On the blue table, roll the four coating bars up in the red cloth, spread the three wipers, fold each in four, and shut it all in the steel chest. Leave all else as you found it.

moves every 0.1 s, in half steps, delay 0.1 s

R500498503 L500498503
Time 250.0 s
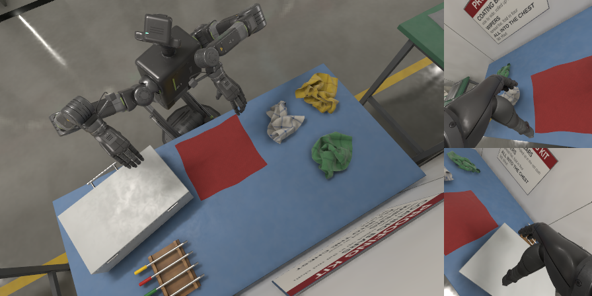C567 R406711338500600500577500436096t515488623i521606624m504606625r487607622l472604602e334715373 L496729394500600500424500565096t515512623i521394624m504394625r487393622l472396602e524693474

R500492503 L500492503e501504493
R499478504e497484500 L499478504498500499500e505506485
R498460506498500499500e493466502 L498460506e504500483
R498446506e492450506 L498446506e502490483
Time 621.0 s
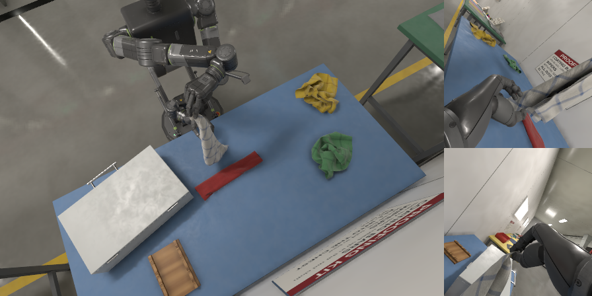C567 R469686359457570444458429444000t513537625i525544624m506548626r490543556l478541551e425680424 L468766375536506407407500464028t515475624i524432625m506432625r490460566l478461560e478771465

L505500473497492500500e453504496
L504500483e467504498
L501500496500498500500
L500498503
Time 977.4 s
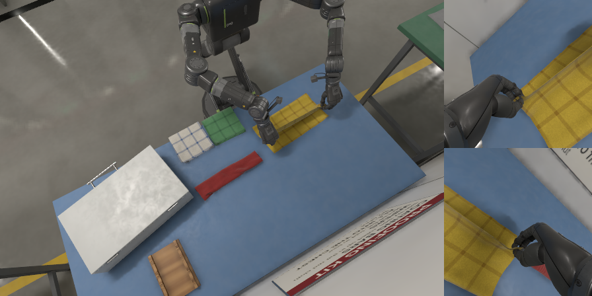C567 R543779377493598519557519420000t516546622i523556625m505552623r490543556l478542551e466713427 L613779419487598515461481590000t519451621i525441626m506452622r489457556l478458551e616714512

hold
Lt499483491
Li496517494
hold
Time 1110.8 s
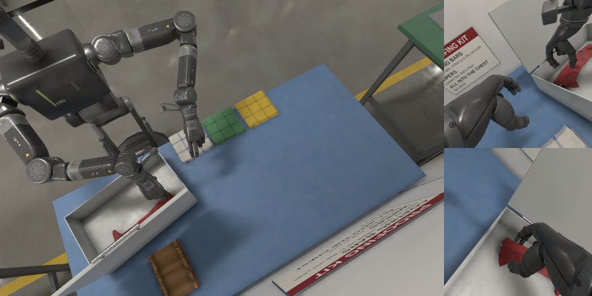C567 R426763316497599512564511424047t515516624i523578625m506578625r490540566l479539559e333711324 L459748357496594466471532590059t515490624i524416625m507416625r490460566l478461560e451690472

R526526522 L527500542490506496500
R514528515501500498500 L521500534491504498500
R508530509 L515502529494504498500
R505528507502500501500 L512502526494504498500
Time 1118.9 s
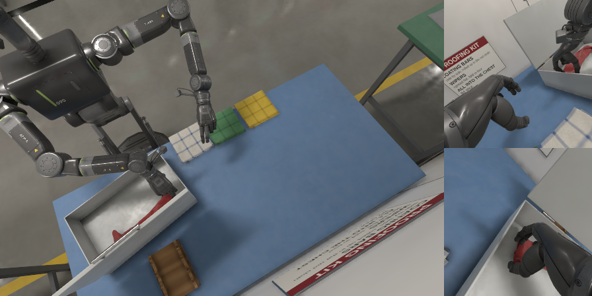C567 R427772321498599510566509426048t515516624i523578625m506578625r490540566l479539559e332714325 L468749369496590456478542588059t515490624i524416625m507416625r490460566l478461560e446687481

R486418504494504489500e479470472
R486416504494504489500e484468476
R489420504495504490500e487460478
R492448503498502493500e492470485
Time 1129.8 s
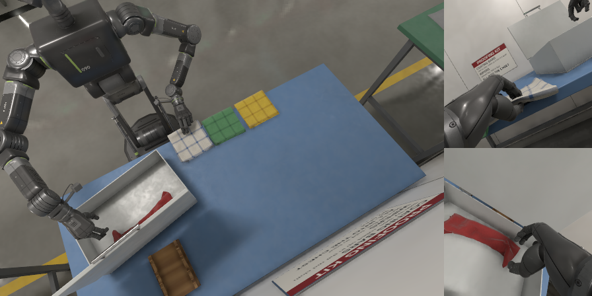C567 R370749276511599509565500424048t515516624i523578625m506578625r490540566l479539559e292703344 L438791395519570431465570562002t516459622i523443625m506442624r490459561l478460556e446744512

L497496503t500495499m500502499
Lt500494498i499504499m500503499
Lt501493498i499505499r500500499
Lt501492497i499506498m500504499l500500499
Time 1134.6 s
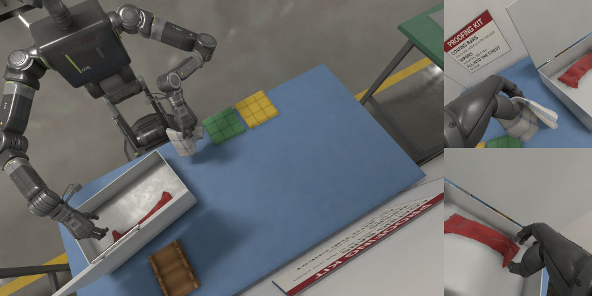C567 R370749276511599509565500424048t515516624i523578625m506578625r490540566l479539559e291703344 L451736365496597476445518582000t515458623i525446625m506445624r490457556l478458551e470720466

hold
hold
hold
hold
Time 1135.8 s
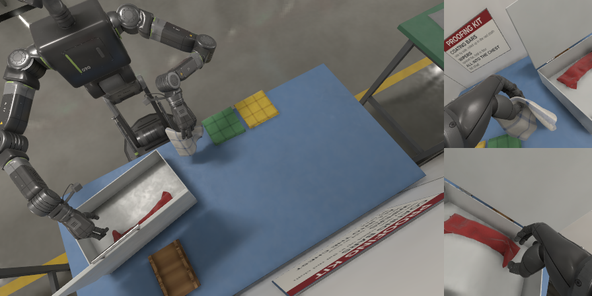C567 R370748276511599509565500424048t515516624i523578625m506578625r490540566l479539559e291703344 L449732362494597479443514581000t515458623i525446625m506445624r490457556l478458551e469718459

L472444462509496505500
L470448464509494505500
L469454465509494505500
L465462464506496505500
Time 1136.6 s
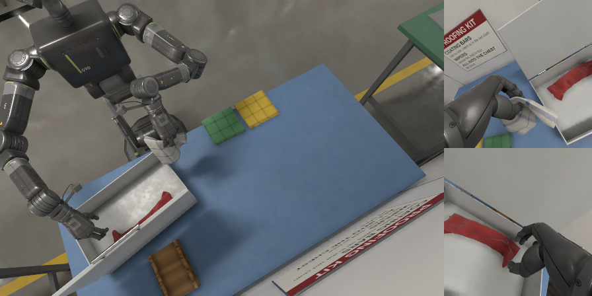C567 R370749276511599509565500424048t515516624i523578625m506578625r490540566l479539559e291703344 L434717346488598487438503578000t515458623i525446625m506445624r490457556l478458551e459709432

L450488463502496501500e465480449
L449492464503496503500e462484452
L449494464503496503500
L449494464
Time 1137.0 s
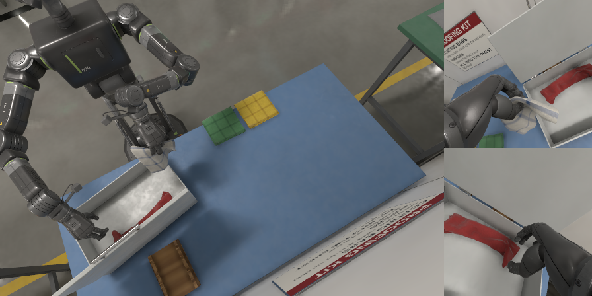C567 R370749276511599509565500424048t515516624i523578625m506578625r490540566l479539559e291703344 L423716338487599489436500577000t515458623i525446625m506445624r490457556l478458551e451706422

L451498465
L451500468e471476470
L451502468e472470471
L452502469e468480473
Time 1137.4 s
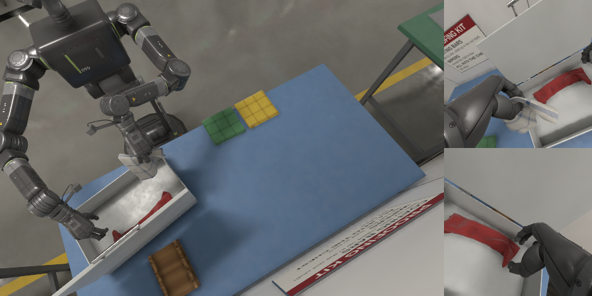C567 R370749276511599509565500424048t515516624i523578625m506578625r490540566l479539559e291703344 L413716330487599489435500576000t515458623i525446625m506445624r490457556l478458551e444701415

L454506471e463494473
L457508473
L463514479
L472518486
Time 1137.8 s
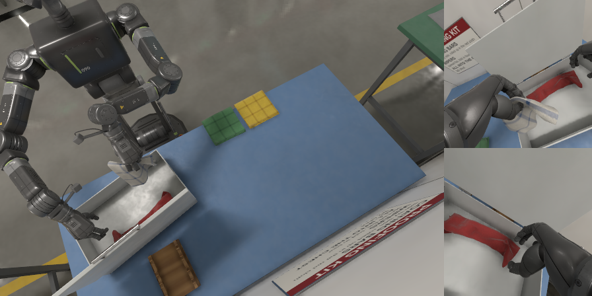C567 R370749276511599509565500424048t515516624i523578625m506578625r490540566l479539559e291703344 L404718324487599489435500576000t515458623i525446625m506445624r490457556l478458551e437700409

L480524493
L487528500
L490532505499500502500
L494536510
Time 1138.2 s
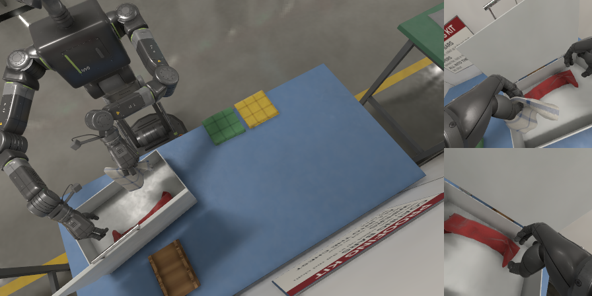C567 R370749276511599509565500424048t515516624i523578625m506578625r490540566l479539559e291703344 L400724323487599489435500576000t515458623i525446625m506445624r490457556l478458551e434704409

L496536510
L496536510
L495536509
L495536509
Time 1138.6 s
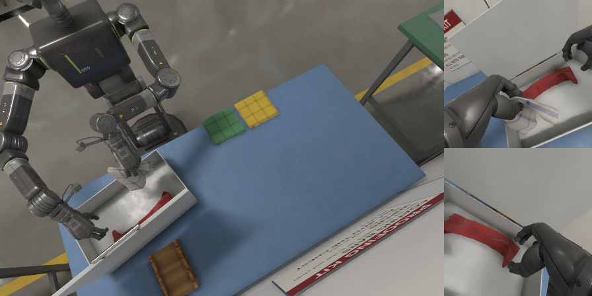C567 R370749276511599509565500424048t515516624i523578625m506578625r490540566l479539559e291703344 L399732324487598489435500576000t515458623i525446625m506445624r490457556l478458551e435709410

L495534509e503512505
L499520507e503504503
L500506506e500502500
hold
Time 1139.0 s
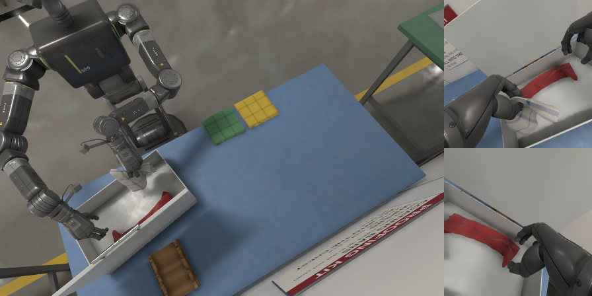C567 R370749276511599509565500424048t515516624i523578625m506578625r490540566l479539559e291703344 L399738325487598489435500576000t515458623i525446625m506445624r490457556l478458551e436711411

hold
hold
hold
hold
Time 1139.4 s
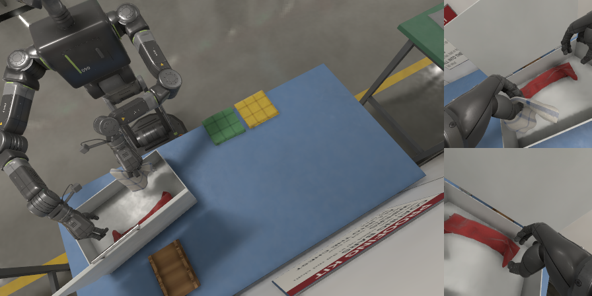C567 R370749276511599509565500424048t515516624i523578625m506578625r490540566l479539559e291703344 L398738325487598489435500576000t515458623i525446625m506445624r490457556l478458551e436711411

L502496504
hold
hold
L502498504
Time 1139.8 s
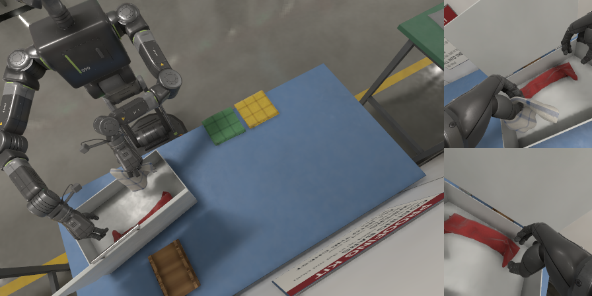C567 R370749276511599509565500424048t515516624i523578625m506578625r490540566l479539559e291703344 L399737325487598489435500576000t515458623i525446625m506445624r490457556l478458551e436711411

hold
hold
hold
hold
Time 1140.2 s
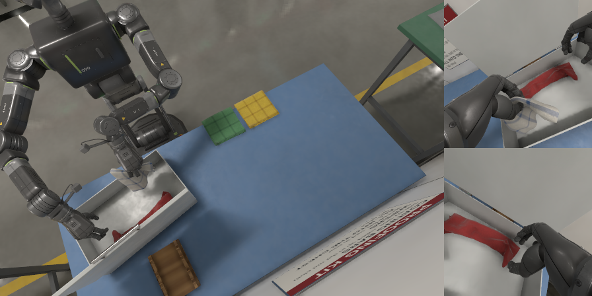C567 R370749276511599509565500424048t515516624i523578625m506578625r490540566l479539559e291703344 L399737325487598489435500576000t515458623i525446625m506445624r490457556l478458551e436711411

hold
hold
hold
hold
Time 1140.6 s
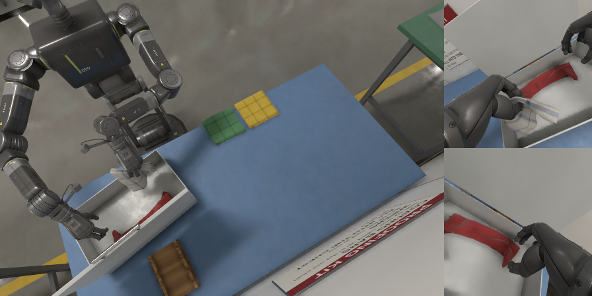C567 R370749276511599509565500424048t515516624i523578625m506578625r490540566l479539559e291703344 L399737325487598489435500576000t515458623i525446625m506445624r490457556l478458551e436711411

hold
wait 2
L492506512
L485516521
L482522527
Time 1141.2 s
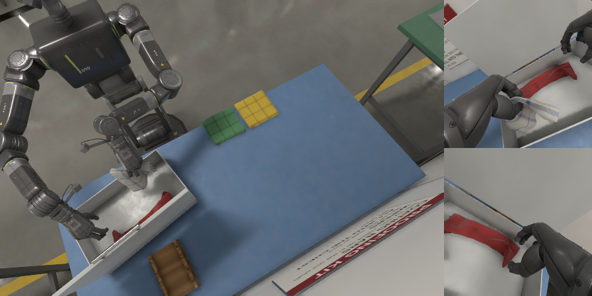C567 R370749276511599509565500424048t515516624i523578625m506578625r490540566l479539559e291703344 L397739327487598489435500576000t515458623i525446625m506445624r490457556l478458551e436713412

L483522525
L483522525
L483522525
L483520523
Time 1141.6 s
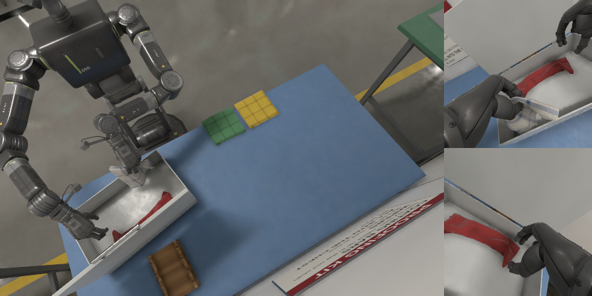C567 R370749276511599509565500424048t515516624i523578625m506578625r490540566l479539559e291703344 L393744332487598489435500576000t515458623i525446625m506445624r490457556l478458551e436717413

L485520521
L486518519
L489518519
L490518518
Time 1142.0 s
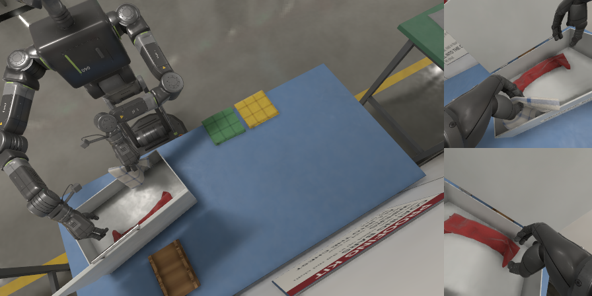C567 R370749276511599509565500424048t515516624i523578625m506578625r490540566l479539559e291703344 L390749335487598489435500576000t515458623i525446625m506445624r490457556l478458551e435720415

L493516515
L495514509
L499516504502500501500
L502516501
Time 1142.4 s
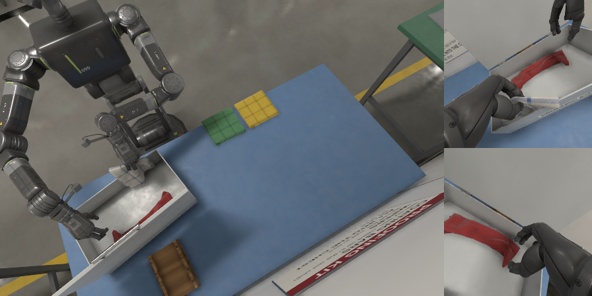C567 R370749276511599509565500424048t515516624i523578625m506578625r490540566l479539559e291703344 L389752337486598489435500576000t515458623i525446625m506445624r490457556l478458551e435723416

L504514498
L508514497502500501500
L510514495
L511516491502500501500
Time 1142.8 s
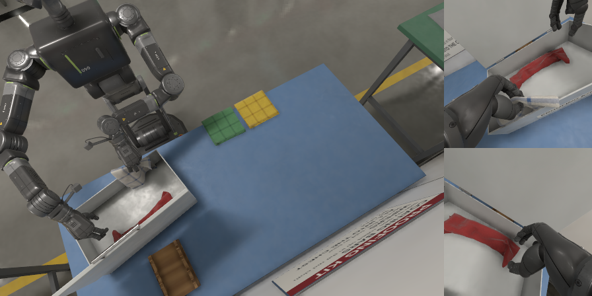C567 R370749276511599509565500424048t515516624i523578625m506578625r490540566l479539559e291703344 L390756336486598490435498576000t515458623i525446625m506445624r490457556l478458551e435724416

L515518486502500501500e498498499
L516518485e500496497
L520518483502500501500
L520520480503500503500
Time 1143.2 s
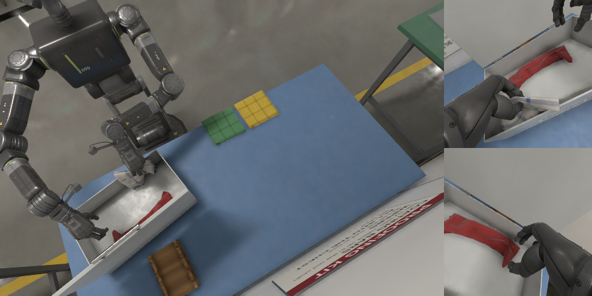C567 R370749276511599509565500424048t515516624i523578625m506578625r490540566l479539559e291703344 L393760332485599492435497576000t515457623i525446625m506445624r490457556l478458551e435724416

L520518480
L519520482502500501500
L517520483
L517520483500500503500
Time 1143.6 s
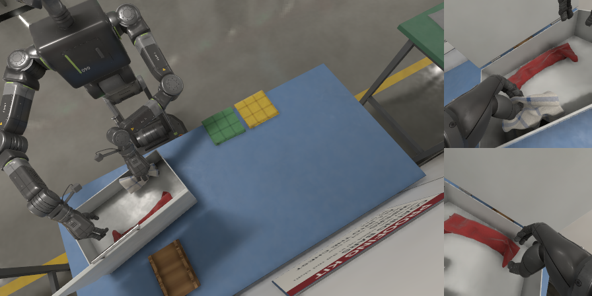C567 R370749276511599509565500424048t515516624i523578625m506578625r490540566l479539559e291703344 L397765327484598494435494576000t515457623i525446625m506445624r490457556l478458551e434724416

L519520482
L519520482
L519520482500500500500
L519520482
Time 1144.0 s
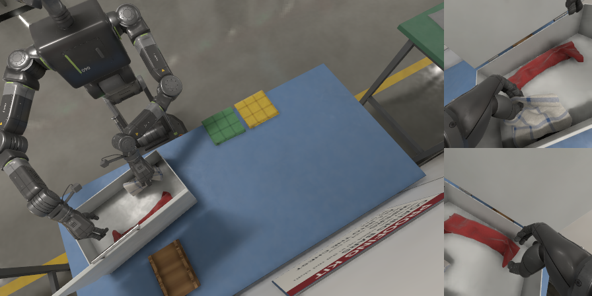C567 R370749276511599509565500424048t515516624i523578625m506578625r490540566l479539559e291703344 L401769323483598494436493576000t515457623i525446625m506445624r490457556l478458551e432725415

L517520483
L516520485
L516520485
L517518486
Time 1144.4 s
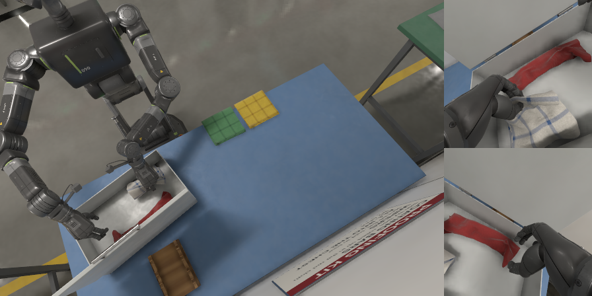C567 R370749276511599509565500424048t515516624i523578625m506578625r490540566l479539559e291703344 L404774319483598494436493576000t515457623i525446625m506445624r490457556l478458551e430725414

L517518486
L516518485
L515518486
L515518486
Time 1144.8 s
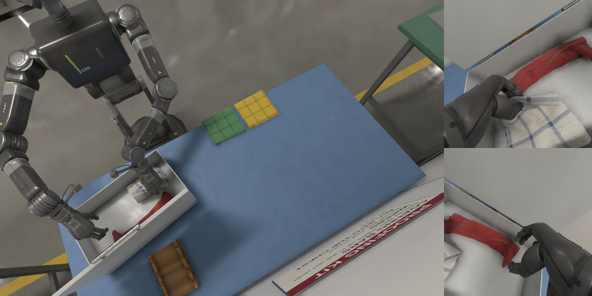C567 R370749276511599509565500424048t515516624i523578625m506578625r490540566l479539559e291703344 L407779315483598494436493576000t515457623i525446625m506445624r490457556l478458551e427725413

L515518486
L509510492
hold
hold
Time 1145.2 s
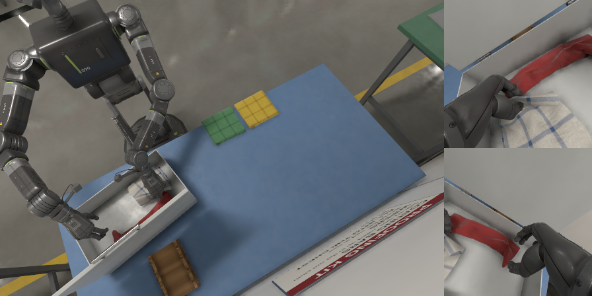C567 R370749276511599509565500424048t515516624i523578625m506578625r490540566l479539559e291703344 L409781313483598494436493576000t515458623i525446625m506445624r490457556l478458551e425725412

hold
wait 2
L504502498502500501500e495486490
L508504494503500503500e489480485
L511504491505500504500e483480486
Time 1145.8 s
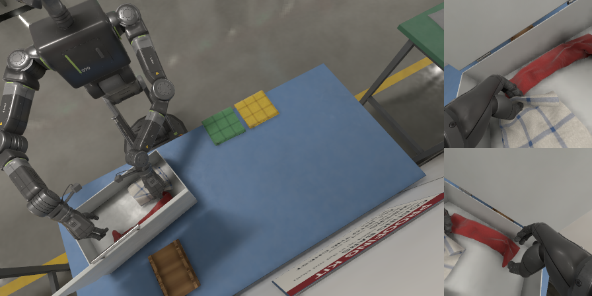C567 R370749276511599509565500424048t515516624i523578625m506578625r490540566l479539559e291703344 L410782312482598495436492576000t515458623i525446625m506445624r490457556l478458551e425723410

L509506492505500504500e481484486
L509506492503500503500e479484485
L509506492503500503500e478482486
L508504494e479484485
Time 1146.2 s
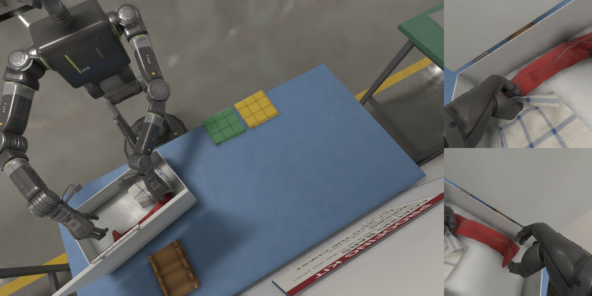C567 R370749276511599509565500424048t515516624i523578625m506578625r490540566l479539559e291703344 L411784310480598498436488576000t515458623i525446625m506445624r490457556l478458551e421720408

L510504495503502503500e478486486
L510504495e473486485
L511504494503504503500e466484487
L508502494e459484483
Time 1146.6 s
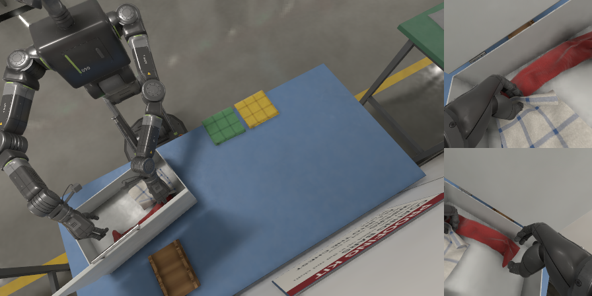C567 R370749276511599509565500424048t515516624i523578625m506578625r490540566l479539559e291703344 L413785308478598500438486577000t515458623i525446625m506445624r490457556l478458551e417717405

L508504497502504501500e456486483
L506500500
hold
hold
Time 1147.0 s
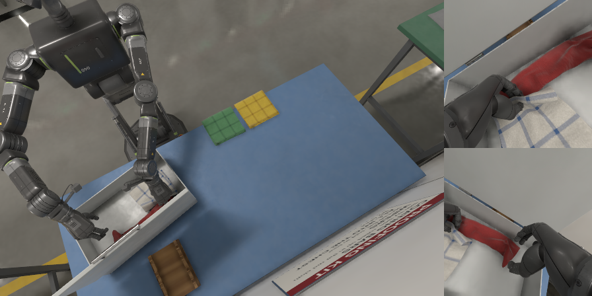C567 R369749276511599509565500424048t515516624i523578625m506578625r490540566l479539559e291703344 L414786307477597502439484578000t515458623i525446625m506445624r490457556l478458551e411715403

hold
hold
hold
L499496507
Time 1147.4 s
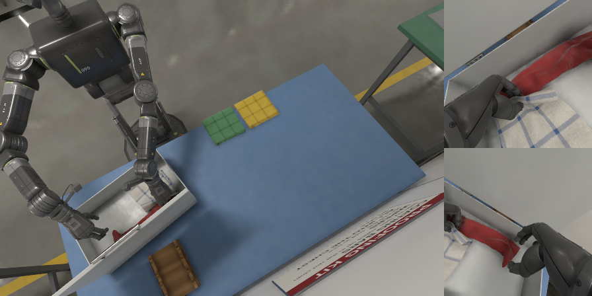C567 R370749276511599509565500424048t515516624i523578625m506578625r490540566l479539559e291703344 L414786307477597502439485578000t515458623i525446625m506445624r490457556l478458551e411715403

hold
hold
hold
L502498504497500500500
L503498503494500498500t503485494i497508497m500506497r500501502l501501501
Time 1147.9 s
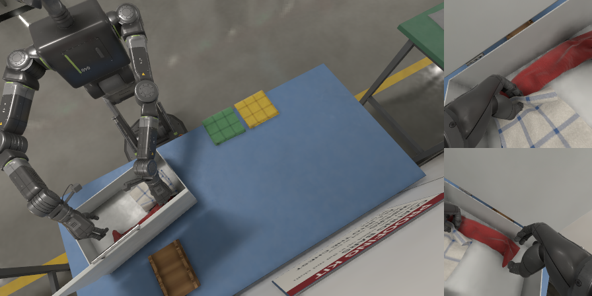C567 R370749276511599509565500424048t515516624i523578625m506578625r490540566l479539559e291703344 L414786307477597502439485578000t515458623i525446625m506445624r490457556l478458551e412716403

L503498503494500495500t501500499i498499499m501498500r500501504l501503503
L504498501494500495500t500511502i499492500m501492501r500504507l500501505
L504500501495500496500t500513502i500492500m501491501r500502507l500501504
L504500501495500496500t500512502i500493500m500492501
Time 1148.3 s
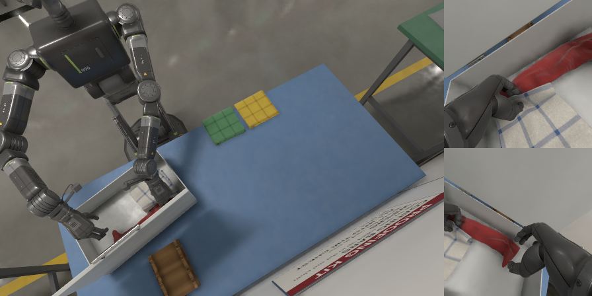C567 R370749276511599509565500424048t515516624i523578625m506578625r490540566l479539559e291703344 L415786306480598497439490578007t515463623i523441625m506441624r490460562l478460555e415717404

L504500501494500495500t500505501m500493502r500499503l500500502
L504500501493500496500t500502500i500498500m500493502r500500502
L504498501493500496500t500506500i500493501m500488502l500500502
L504498501493500496500t500511500i500488501m500481501l501501502
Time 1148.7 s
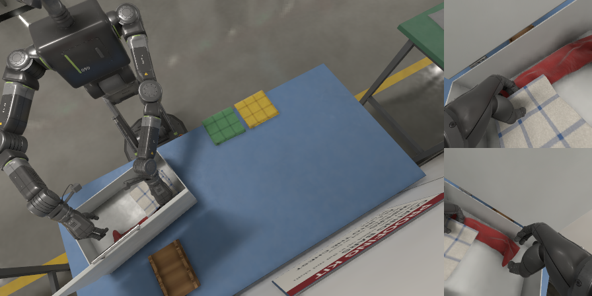C567 R370749276511599509565500424048t515516624i523578625m506578625r490540566l479539559e291703344 L416786305483598493438495579021t515471625i524435625m506435625r490460566l478460558e417718405

L503498500494500495500t500513500i500488500m500479500
L504498501492500493500m500483499
L502496501492500493500t500504500
L504494501493500496500m500496500
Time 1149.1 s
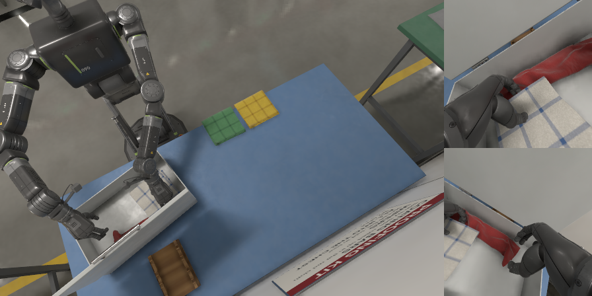C567 R370749276511599509565500424048t515516624i523578625m506578625r490540566l479539559e291703344 L417787304488599489438501579051t515484625i524422625m506413625r490460566l479461559e419719406

L503494500493500496500m500505501
L506494500492500493500m500509501
L503494500492500493500m500509501
L503494500492500493500m500505500
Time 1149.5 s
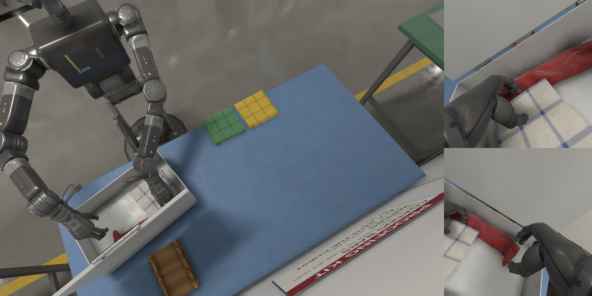C567 R370749276511599509565500424048t515516624i523578625m506578625r490540566l479539559e291703344 L418786303491598484438508578050t515485625i524422625m506418625r490460566l479461559e420719407

L503496500493500496500
L504496501493500496500t500502500i500498500m500499500
L506492500492500493500
L505488497492500493500
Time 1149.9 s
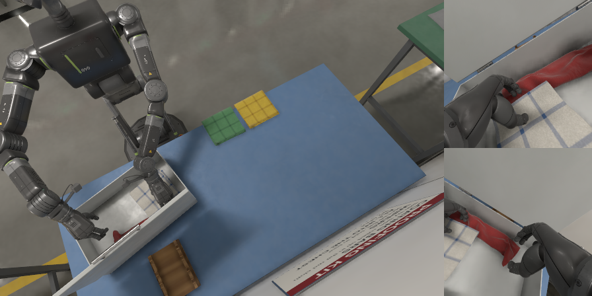C567 R370749276511599509565500424048t515516624i523578625m506578625r490540566l479539559e291703344 L419785302495598479439514578050t515485625i524421625m506421625r490460566l479461559e421720408

L507486495492500493500
L507488495491500495500
L508488497491500495500
L508490497492500493500
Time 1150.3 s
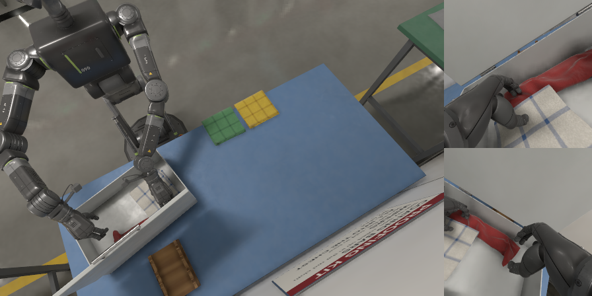C567 R370749276511599509565500424048t515516624i523578625m506578625r490540566l479539559e291703344 L420783300499596473440521577051t515486625i524420625m506420626r490460566l479461559e422720408

L506492500
hold
hold
hold
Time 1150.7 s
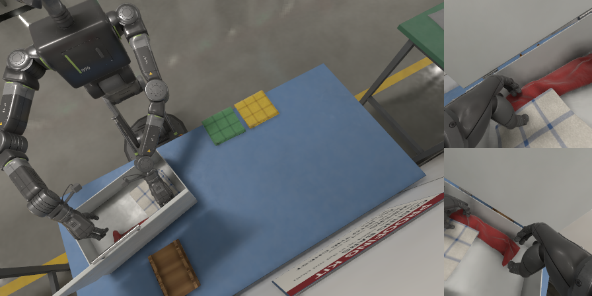C567 R370749276511599509565500424048t515516624i523578625m506578625r490540566l479539559e291703344 L421782300501596471440524576051t515486625i524420625m506420626r490460566l479461559e422720408

hold
hold
L502498501
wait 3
L500484506498500499500t500501500i500499500m500499500
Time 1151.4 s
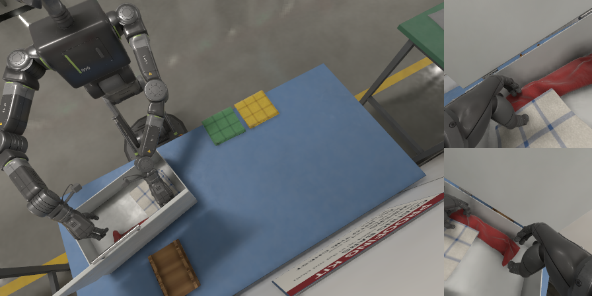C567 R370749276511599509565500424048t515516624i523578625m506578625r490540566l479539559e291703344 L421783299501596471440524576051t515486625i524420625m506420626r490460566l479461559e421720408

L499470507497500497500e520484501
L501458511494500498500i500499500
L496456517494500498500
L492452528497502497500
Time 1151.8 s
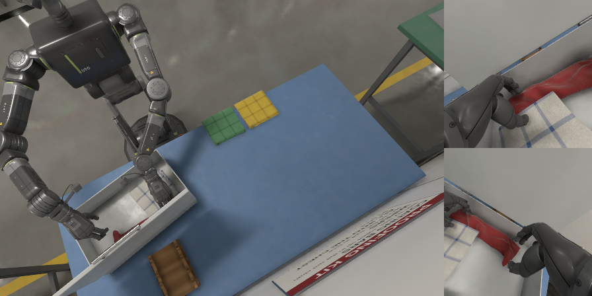C567 R370749276511599509565500424048t515516624i523578625m506578625r490540566l479539559e291703344 L421777300503595468441527576053t514487625i524419625m506419626r490460566l479461559e428717409

L487444534498504496500
L486440544500506494500
L484438549501506496500e550470519
L484436552500506497500
